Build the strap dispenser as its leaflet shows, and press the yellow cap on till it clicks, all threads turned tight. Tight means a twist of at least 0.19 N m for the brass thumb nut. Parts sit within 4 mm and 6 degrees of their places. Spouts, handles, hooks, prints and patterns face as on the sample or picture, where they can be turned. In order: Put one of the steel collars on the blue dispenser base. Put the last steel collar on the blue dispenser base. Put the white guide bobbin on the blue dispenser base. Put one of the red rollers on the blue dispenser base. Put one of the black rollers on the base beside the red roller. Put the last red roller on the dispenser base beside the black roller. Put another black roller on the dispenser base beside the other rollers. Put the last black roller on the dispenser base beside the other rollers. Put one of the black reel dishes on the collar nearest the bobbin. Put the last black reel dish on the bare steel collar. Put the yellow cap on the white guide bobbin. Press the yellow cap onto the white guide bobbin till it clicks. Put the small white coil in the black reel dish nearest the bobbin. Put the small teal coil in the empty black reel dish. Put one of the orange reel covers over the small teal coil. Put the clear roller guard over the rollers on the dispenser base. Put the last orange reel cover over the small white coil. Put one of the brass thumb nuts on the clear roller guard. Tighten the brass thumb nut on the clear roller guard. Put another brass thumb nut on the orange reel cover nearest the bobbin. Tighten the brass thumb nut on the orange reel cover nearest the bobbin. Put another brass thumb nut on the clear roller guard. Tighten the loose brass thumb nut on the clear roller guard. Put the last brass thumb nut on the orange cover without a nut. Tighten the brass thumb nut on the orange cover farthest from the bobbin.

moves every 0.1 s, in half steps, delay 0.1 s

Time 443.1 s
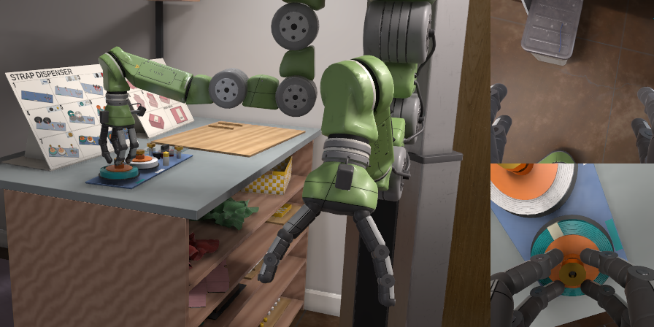C514 R413597637500600500587500451016t519484647i518516646m482516646r482483646e488545625 L524580415485591461402492519126t518574647i518426647m482426647r482574647e557566500

R503498501500392500500
R501498502500390500500e500502500 Le499498498
R503500501500390500500
R501498502500390500500e500502500 Le500498500
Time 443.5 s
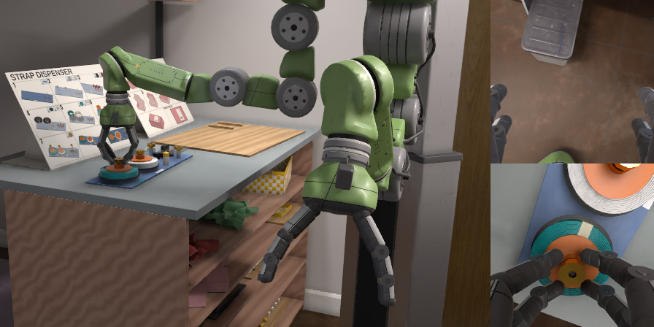C514 R413597637500600500595500532016t519484647i518516646m482516646r482483646e488545625 L524580415485591461402492519126t518574647i518426647m482426647r482574647e557566500

R501498502500390500500t500505500i500495500m500495500r500504500
R503500501498390501500
R503498501498416501500t500505500i500495500m500495500r500504500
R503498501500460500500t500505500i500495500m500495500r500504500
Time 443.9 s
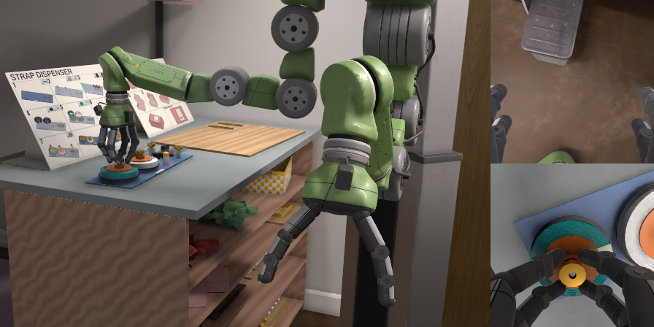C514 R413597637500600500542500591008t519488647i518512647m482513647r482486646e489543625 L524580415485591461402492519126t518574647i518426647m482426647r482574647e557566500

R500498500500516500500t500505500i500495500m500495500r500504500
R500500500500568500500t500505500i500495500m500495500r500504500
R501500502500600500500t500504500i500495500m500499500r500505500
R503500501500610500500t499502499i500497499m500496498r500502499
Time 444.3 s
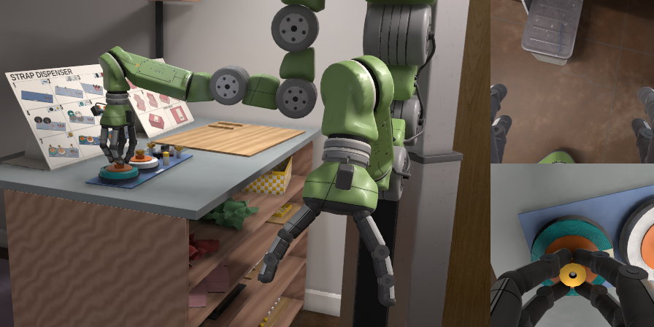C514 R413597637500600500563500578000t519493647i518508647m482509647r482490647e488545625 L524580415485591461402492519126t518574647i518426647m482426647r482574647e557566500

R503500501500610500500t499505497i500492496m500491496r500507497
R503500501500610500500t500509495i500487493m500486493r500511494
R503500501500610500500r500512494
R500498500500610500500t500509496i500487494m500488495
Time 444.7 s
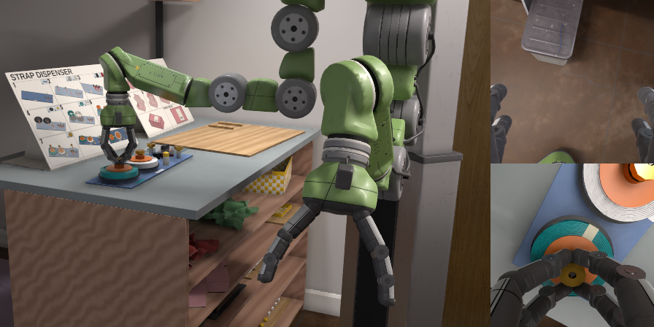C514 R413597637500600500600500505000t519494646i518506646m482506646r482494645e487550625 L524580415485591461402492519126t518574647i518426647m482426647r482574647e557566500

R500498500500610500500m500488495
R500498500500610500500i500488494
R501498502500610500500
R501498502500610500500
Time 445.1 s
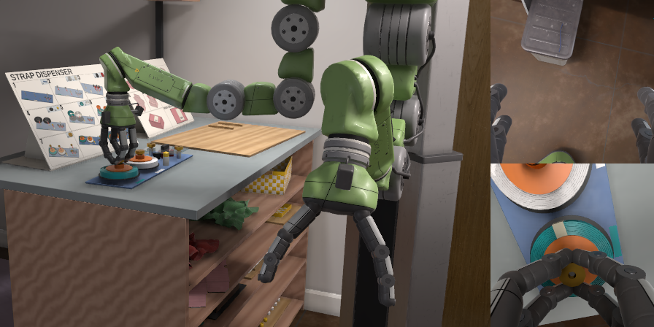C514 R413597637500600500571500429000t519494646i518506646m482506646r482494645e486555626 L524580415485591461402492519126t518574647i518426647m482426647r482574647e557566500

R500498500500610500500
R500498500500610500500e496504500
R501498502500610500500e500494500
R501498502500610500500e500496500 Le498510494
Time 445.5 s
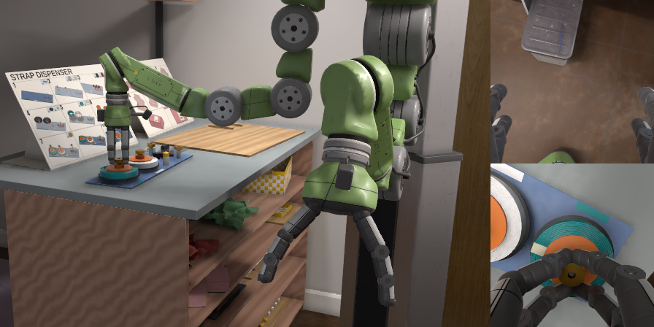C514 R413597637500600500495500400000t519494646i518506646m482506646r482494645e486556626 L524580415485591461402492519126t518574647i518426647m482426647r482574647e557565500

R501498502500610500500
R501498502500610500500e500500500
R501498502500610500500e502494499
R503498501500610500500e502498499
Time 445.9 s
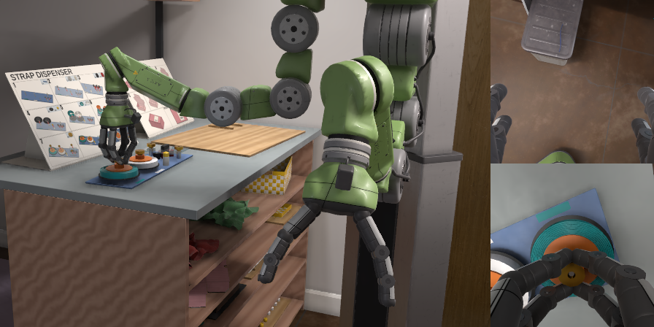C514 R413597637501600500422501437000t519494646i518506646m482506646r482494645e485556626 L524580415485591461402492519126t518574647i518426647m482426647r482574647e557566500

R503498501500610500500e502502499
R503498501501610502500e502502499
R503498501501610502500e502500499
R503498501498610501500
